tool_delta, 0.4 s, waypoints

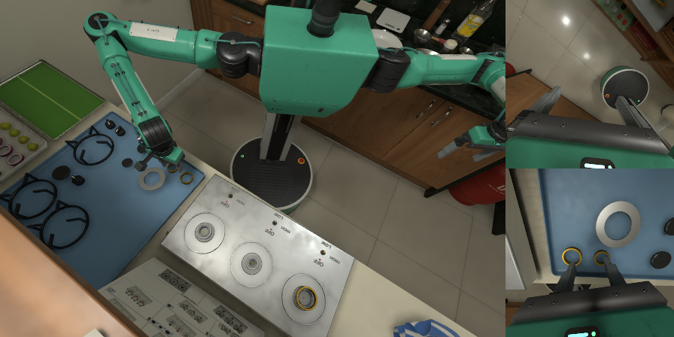R -242 757 391, -1 100 0, -93 -1 36, 54. L 712 588 376, 0 100 0, -100 0 6, 110. Base. Camera 833, 6 89 46, 100 -7 0

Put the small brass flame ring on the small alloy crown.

R487532518500500500500 L501500500 B500500500
